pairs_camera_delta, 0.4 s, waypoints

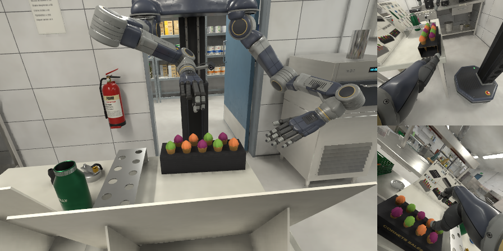R 31 -62 697, 8 100 -2, 15 -3 -99, 63, tips 15 8 125, 24 86 125, 6 86 125, -10 40 66, -21 39 59. L 384 45 795, -13 64 75, 95 -13 28, 28, tips 55 -104 74, 26 -141 100, 5 -154 102, -17 -145 97, -40 -123 85. Base. Camera 434, -4 -91 -40

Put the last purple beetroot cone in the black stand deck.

done
